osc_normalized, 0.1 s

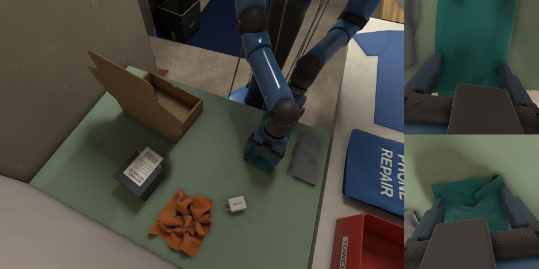R 562 130 17, 22 -2 -97, -9 -100 0, 94. L 383 145 19, 48 -4 -88, -9 -100 0, 94. Base. Camera 889 78 702, -41 -23 -88, -45 89 -2

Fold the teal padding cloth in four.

[-0.003, 0.048, 0.000, -0.003, -0.002, 0.054, -0.99, -0.007, 0.011, 0.003, -0.003, -0.003, 0.053, -1.00, 0.000, 0.000, 0.000]
